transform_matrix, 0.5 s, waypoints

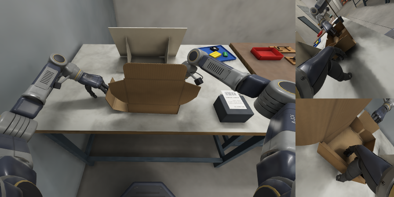R 562 -124 802, 1 -11 -99, -13 98 -11, 79, tips 15 -2 124, 24 93 125, 6 90 125, -10 41 65, -22 40 59. L 559 246 814, -1 -17 -98, 5 98 -17, 56, tips 15 -11 124, 24 -82 126, 6 -82 126, -10 -40 66, -21 -39 59. Base. Head 0 50. Camera 109 1 1326, 64 0 -77, 0 -100 0
right matrix: -0.991 -0.134 0.007 0.562 -0.134 0.984 -0.113 -0.124 0.008 -0.113 -0.994 0.802; gripper: 0.079; thumb: 0.015 -0.002 0.124; index: 0.024 0.093 0.125; middle: 0.006 0.090 0.125; ring: -0.010 0.041 0.065; little: -0.022 0.040 0.059
left matrix: -0.999 0.047 -0.011 0.559 0.048 0.984 -0.174 0.246 0.002 -0.174 -0.985 0.814; gripper: 0.056; thumb: 0.015 -0.011 0.124; index: 0.024 -0.082 0.126; middle: 0.006 -0.082 0.126; ring: -0.010 -0.040 0.066; little: -0.021 -0.039 0.059
base: 0.000 0.000 0.000
head: 0.002 0.871

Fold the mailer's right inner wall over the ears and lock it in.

right matrix: -0.991 -0.137 0.005 0.562 -0.136 0.981 -0.139 -0.125 0.014 -0.138 -0.990 0.794; thumb: 0.014 -0.001 0.124; index: 0.024 0.094 0.125; middle: 0.006 0.091 0.125; little: -0.021 0.040 0.059
left matrix: -0.997 0.078 -0.025 0.561 0.081 0.955 -0.284 0.219 0.002 -0.285 -0.959 0.832; gripper: 0.048; thumb: 0.015 -0.013 0.124; index: 0.024 -0.080 0.125
